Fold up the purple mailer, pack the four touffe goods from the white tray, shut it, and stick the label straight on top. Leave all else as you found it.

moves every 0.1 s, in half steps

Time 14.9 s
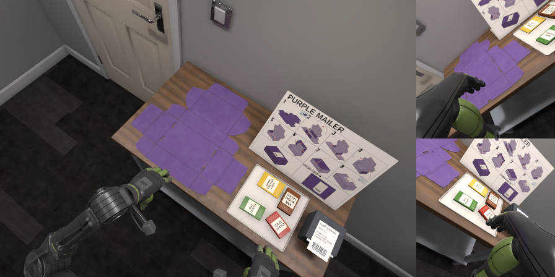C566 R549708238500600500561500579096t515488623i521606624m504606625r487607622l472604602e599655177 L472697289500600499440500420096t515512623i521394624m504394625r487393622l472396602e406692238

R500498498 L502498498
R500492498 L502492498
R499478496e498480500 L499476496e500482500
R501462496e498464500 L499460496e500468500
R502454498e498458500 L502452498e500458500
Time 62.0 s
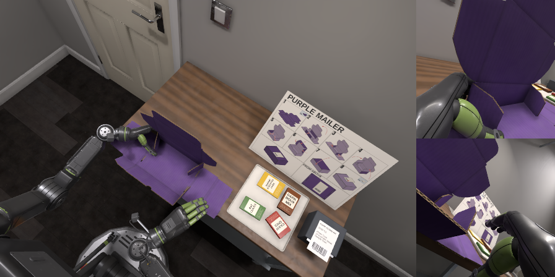C566 R503731281573558537541420545096t515489623i521602625m504604626r487605622l472603603e508723193 L468734346578542453438535430080t517501624i521406626m504406625r487405622l473406607e373732293

R468588464524500456500 Lt475496497
R471596470525494464500e451534469
R481592483517494475500e453532483 Li501501500
R493580497508498489500 Lt476496496
R508556515
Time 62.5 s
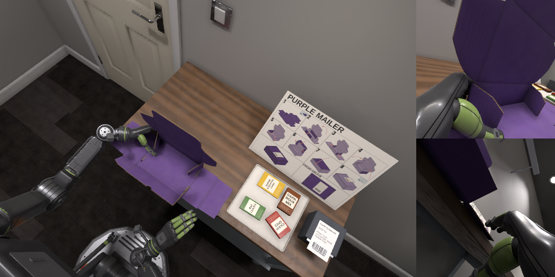C566 R499754276583532546519407532096t515489623i521602625m504604626r487605622l472603603e496731188 L468734346577542453438535430079t517500625i520406625m504406625r487405622l473406607e373732293

R518536528500500500500 Lt477497496i501500500
R521516531
R516502528 Li502500500
R509498517
Lt478497497i501500500
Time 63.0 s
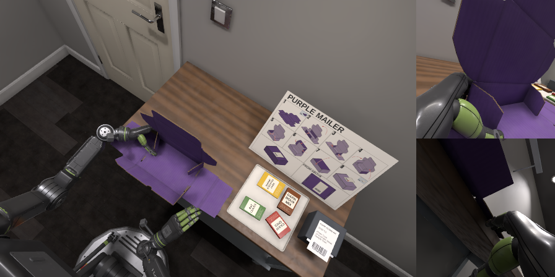C566 R503757282583532546519407532096t515489623i521602625m503604626r487605622l472603603e495732193 L468734346578542453438535429080t517501624i521406625m504406625r487405622l473406607e373732293

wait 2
L501510504t478500497i501498500m500498500r500498500l500497499
Rm501501499 L501508506t478503497i501495500m500496500r500496500l500495498
L501508508i501495500
L501508508t479505497i500494500m500496500r500496500l500496498
L501508508t479506496
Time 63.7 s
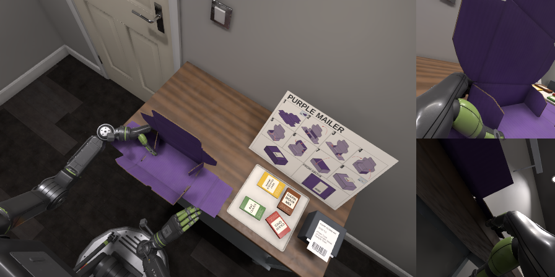C566 R503757282583532546519407532096t515489623i521602625m504604625r487605622l472603603e495732193 L469733347578542453439535429087t517503625i522400625m504402625r487401622l473401605e373731293

L501506506t480506496i500497500
L501506504t480506496
R500498500 Lt480506496
Rm500501500 Lt481506496
L498508502t481507495i500500499
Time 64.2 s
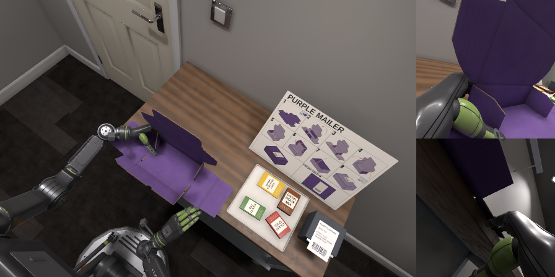C566 R503757282583532546519407532096t515489623i521602625m504604625r487605622l472603603e495732193 L469733348578542454439536429091t517505625i521397625m504400625r487400622l473401605e374731293

Li500500499
R500496500 Li500500499
R500484500500498500500m500500501 Li500497498
R500466502498494502500 L498510502505500503500t480506495i500496497
R503450504497486508500 L498512502503500506500i500494496
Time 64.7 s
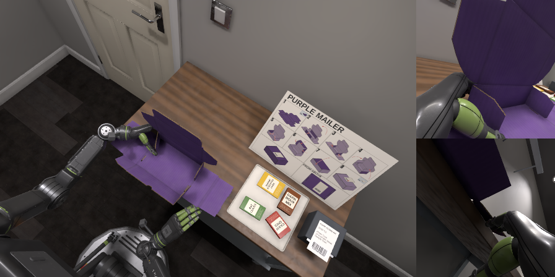C566 R503753283582533547519407533096t515489623i521602625m504603626r487605622l472603603e497731191 L469733348578542454439535429091t517506624i521399626m504400625r487400622l473401605e374731293

R503440506496480511500m500502500 L498512502501500506500t479505495i501495496
R503446508494478511500m500504499e549464479 L498514502501502506500i501497498
R501460508494482511500e540468486 L498516502501502506500t479504495
R499480504497490507500i500506498m500500499 L496516503501500506500t479504495i500502501
R498494502i501507498m500499500 Lt481504496
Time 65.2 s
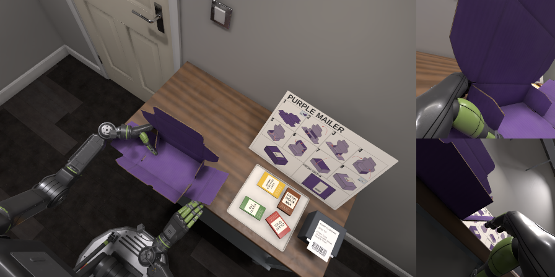C566 R503742284569543558522411540096t515489623i521599626m504605625r487605622l472603603e507723186 L470734348576543452438529427092t515505624i522395623m504400625r487400622l473401605e374730295

Ri501508497 Lt481504496i499503502
Ri501508497 L496514503504502501500i499503502
Ri501507497
Lt481504496i500502501
Ri501508497 Lt481505495i500499501m500498500r500498500l499498499
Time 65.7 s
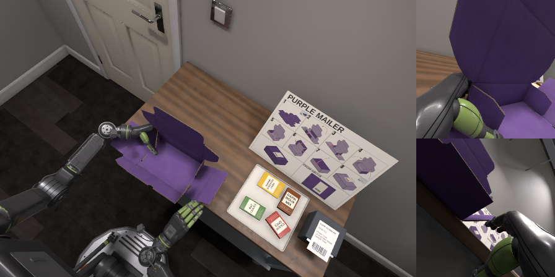C566 R503742284569543558522411540096t515489623i521602625m504604625r487605622l472603603e507723186 L470734348576543451437528427090t515505625i521399625m504400625r487400622l473401605e374730295

L496514503t482504495
R498494502498498500500i500508497 L499512504t482505495i500497500m500496500r500496499l499496498
R499482504497490505500i500507497 L499512506t482504496l500497498
R499466506493484509500 L499512506t481501496
R496450511490478514500 Lt482500497
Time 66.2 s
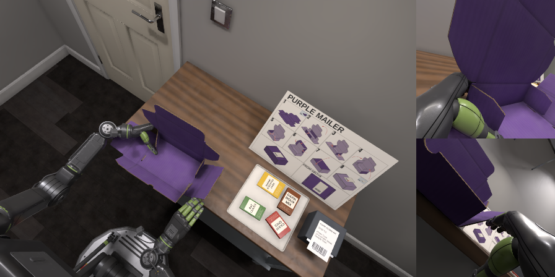C566 R502737285562548562522414545096t515489623i520604625m504604625r487605622l472603603e510720184 L470734349576543451437528427095t515506624i521397625m504396625r487395621l472397603e374730296

R490440516486476516500 Lt483499497i500498499
R482436517486482514500 Lt485498498
R478442517486492512500i501506498e519480521 Lt486498498i500497499
R481456519479504519500e509496545 Lt488498498
R485468520472514528500i502505498e495510565 Lt490499498i501495498
